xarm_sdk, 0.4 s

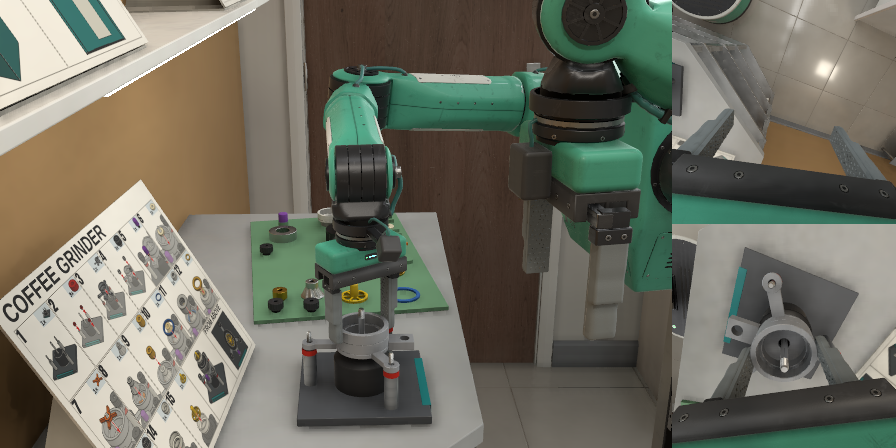R 527 167 980, 0 -1 -100, 93 38 0, 69. L 430 558 1201, 0 0 -100, 0 100 0, 110. Camera 674 1087 1457, -12 -93 -34, -99 13 -3
right.set_servo_cartesian([527.1, 167.4, 980.0, -179.9, 0.5, 112.3])
right.set_gripper_position(535)
left.set_servo_cartesian([430.0, 558.5, 1201.1, 179.8, 0.0, 179.9])
left.set_gripper_position(850)

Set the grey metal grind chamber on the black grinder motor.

right.set_servo_cartesian([527.0, 167.7, 979.0, -180.2, 0.8, 112.3])
right.set_gripper_position(650)
left.set_servo_cartesian([429.8, 558.9, 1201.0, 179.8, 0.1, 180.0])
